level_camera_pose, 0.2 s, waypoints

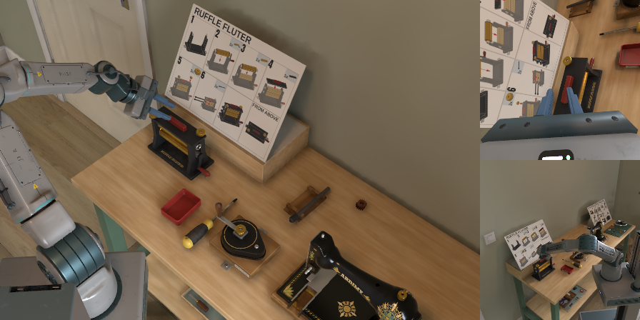R -200 1110 1150, 68 71 19, -30 50 -81, 26. Base. Camera 1305, 0 75 66, 100 0 0
R450778537568571519470550419026 B500500500

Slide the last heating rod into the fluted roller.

R460778531567573516480538410026
